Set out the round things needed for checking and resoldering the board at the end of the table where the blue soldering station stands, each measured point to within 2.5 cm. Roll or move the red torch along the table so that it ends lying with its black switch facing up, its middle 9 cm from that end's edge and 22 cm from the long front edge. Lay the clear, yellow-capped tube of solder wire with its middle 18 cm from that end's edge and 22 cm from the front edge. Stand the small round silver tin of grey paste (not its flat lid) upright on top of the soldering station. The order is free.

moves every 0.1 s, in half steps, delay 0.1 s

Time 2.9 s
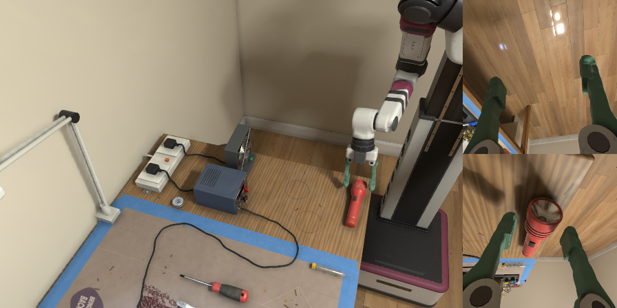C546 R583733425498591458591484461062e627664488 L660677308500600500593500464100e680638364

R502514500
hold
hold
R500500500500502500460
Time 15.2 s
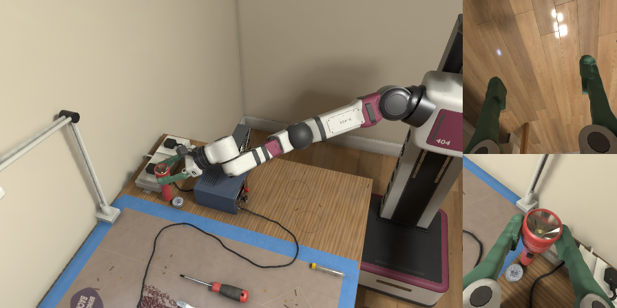C546 R430703425407537494490490599042e536694449 L660752308500600500593500464100e680713364

R537500481
R539498482
R539498482
R538498479
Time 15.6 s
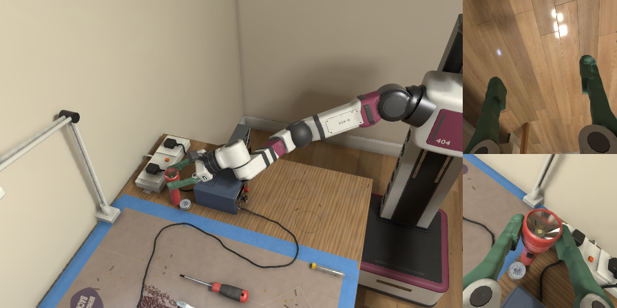C546 R438704421407537494490490599041e537699456 L660752308500600500593500464100e680713364

R538498479
R536498479
R536498479
R531496481
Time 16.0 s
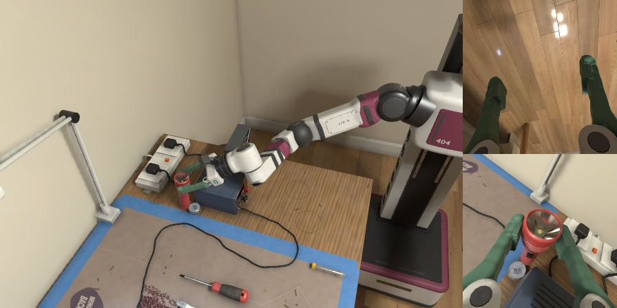C546 R446704416407537494490490599041e539702460 L660752308500600500593500464100e680713364

R518498489
R507498497
hold
hold
hold
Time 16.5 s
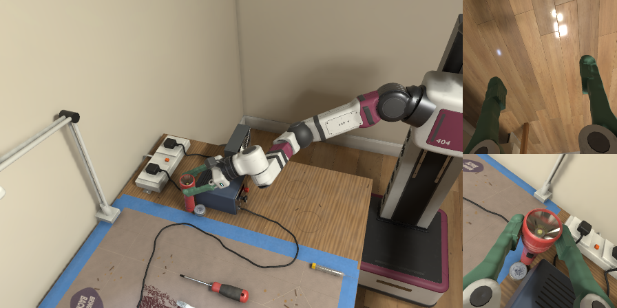C546 R449704414407537494490490599042e539703460 L660752308500600500593500464100e680713364

hold
hold
R500498502
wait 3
R520496489
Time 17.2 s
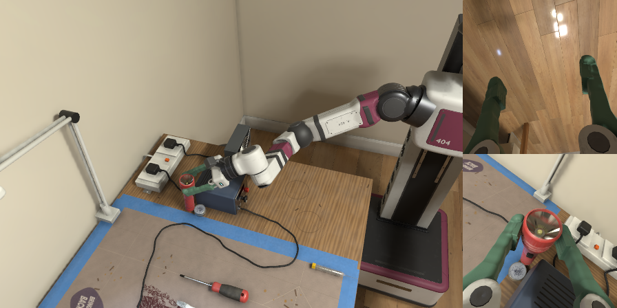C546 R449704414407537494490490599042e539703460 L660753308500600500593500464100e680713364

R540496480
R550498477
R550498477500498500500
R550498479500496500500
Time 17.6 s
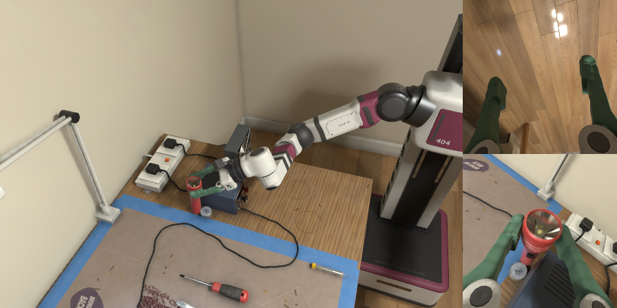C546 R456703411407537494490490599041e540706460 L660753308500600500593500464100e680713364

R551498482500496500500
R553500482
R551500482500498498500
R551498482500496500500
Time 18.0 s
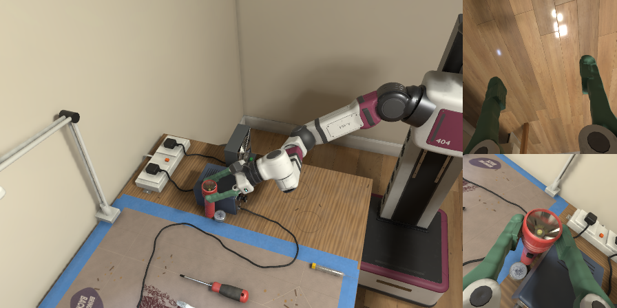C546 R467703407407537492487490599041e542710460 L660752308500600500593500464100e680713364

R551498482500496500500
R551500482
R551498482500498500500
R547498481
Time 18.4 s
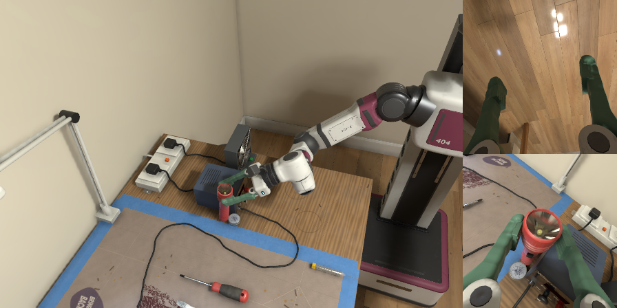C546 R478704403408537489485490598041e545715458 L660752308500600500593500464100e680713364

R539498484500498500500
R524498491
hold
hold
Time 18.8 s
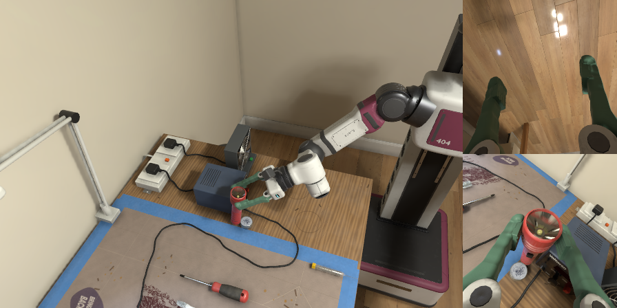C546 R486703400408537488483490598042e549719453 L661753308500600500593500464100e680713364

hold
hold
hold
R502492500 L500494500
R502480500e500482498 L500482500e500482500
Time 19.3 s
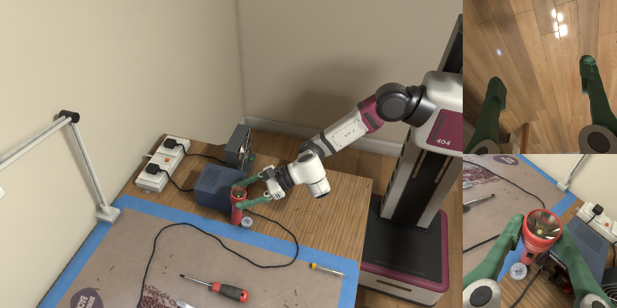C546 R486703400408537488483490598042e549719453 L660752308500600500593500464100e680713364

R502468500e500466498 L502468500e500466500
R502458500e500458500 L502458500e500458500
R502448500e496454497 L502450502e500458498
R500448500e494454497 L500450500e500458498
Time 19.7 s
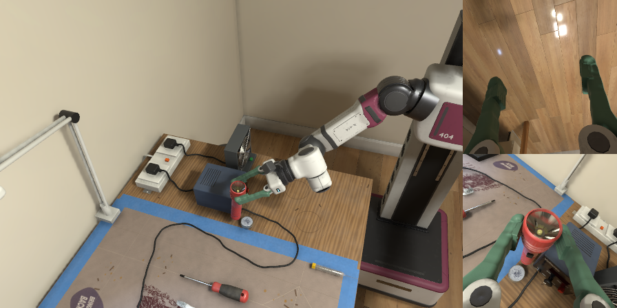C546 R486696400408537488483490598041e549713453 L660745308500600500593500464100e680707364

R500456500e498458500 L500458500e500460500
R502460500e500460500 L500460500e500460500
R502458500e500460500 L500460500e500460500
R502458500e498458500 L502458500e500460500
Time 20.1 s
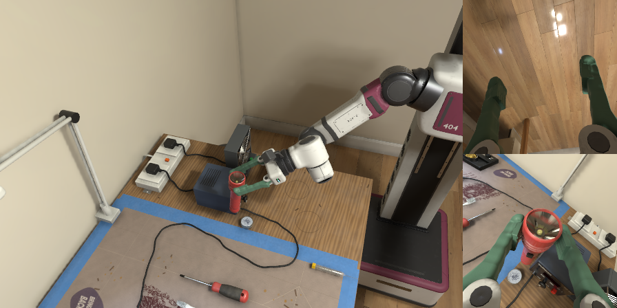C546 R486686399408537488483490598041e548703453 L660735308500600500593500464100e680698363

R502460500e500460500 L502462500e500460500
R502458502e500458500 L500460500e500460500
R500458502e498458500 L500460500e500460500
R500460500e500460500 L500460500e500462500
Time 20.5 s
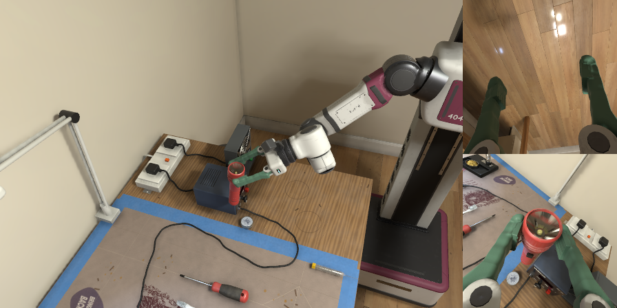C546 R486677400408537488483490598041e548694453 L660726308500600500593500464100e680689363

R502460500e500460500 L502462500e500462500
R502458500e500460500 L502460500e500460500
R502460500e500460500 L502462500e500460500
R502464500e502462500 L500466500e500462502
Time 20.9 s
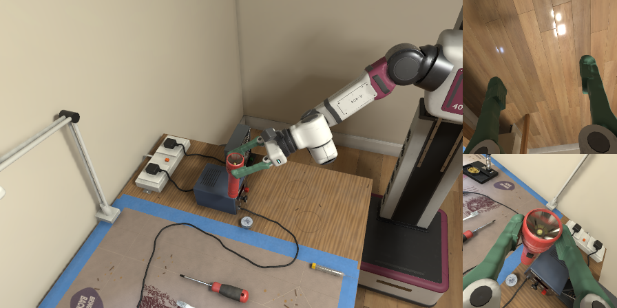C546 R486668400408537488483490598041e548686453 L660717308500600500593500464100e680680363

R502474500e506468503 L500474502e499466504
R500486500 L500486502
hold
hold
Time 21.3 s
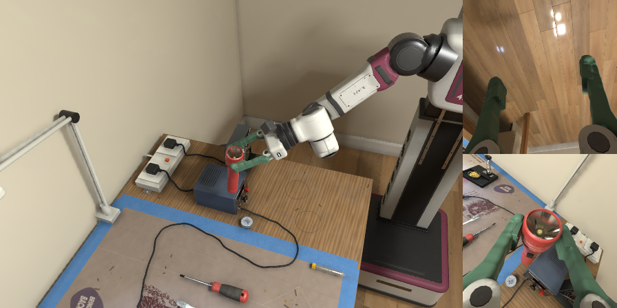C546 R486664400408537488483490598041e549679453 L660713308500600500593500464100e680673364

hold
hold
R504500503500500498500 L502498500
R511518508502500488500
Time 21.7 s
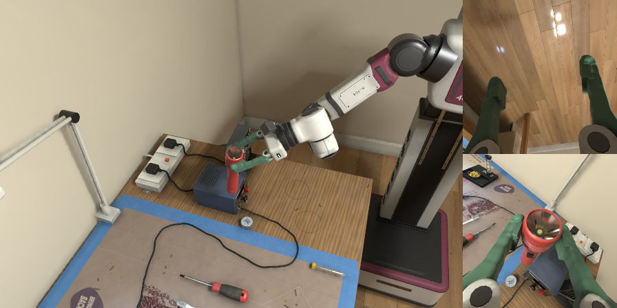C546 R486664400408537488483490598041e549680453 L660713308500600500593500464100e680674364

R520540513504500476500
R526554518503498468500
R527560520503498464500
R527562520505500464500
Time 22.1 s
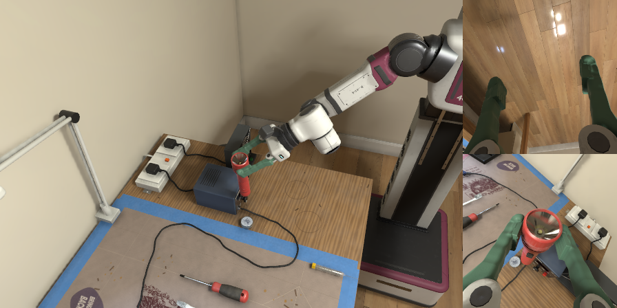C546 R490674403417554488481491598041e548679457 L660713308500600500593500464100e680674364

R528562518505500464500
R530562519506498462500
R529560521506498462500
R529560521505498464500
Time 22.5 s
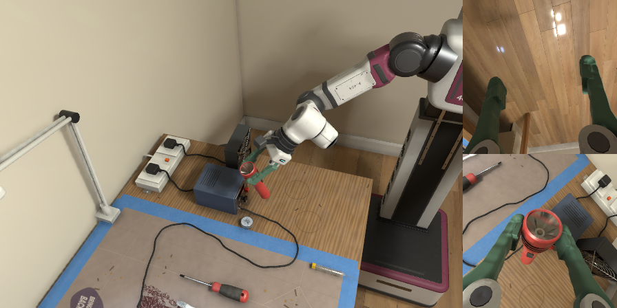C546 R496688407435575491478492597041e546676463 L660713308500600500593500464100e680674364

R529558521505498464500
R531556521505498464500
R533550523505498464500
R536546526508498463500
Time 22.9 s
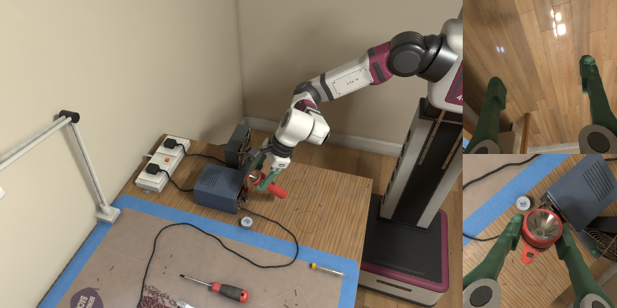C546 R503701412458590494475494597041e544672470 L660713308500600500593500464100e680674364

R538542528508498463500
R538538530507498465500
R538538532509498465500
R538538532509496465500
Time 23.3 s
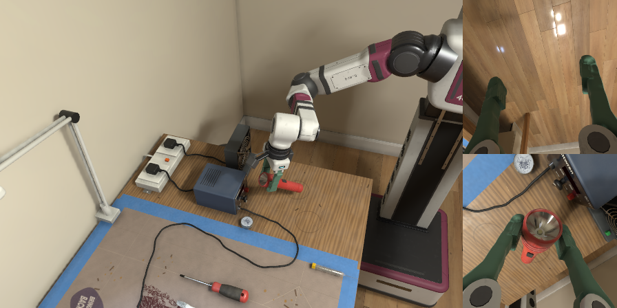C546 R511711418484599500472496596041e543668475 L660713308500600500593500464100e680674364

R538536532509496465500
R538536532509498465500
R540536530509498465500
R538536530511498465500
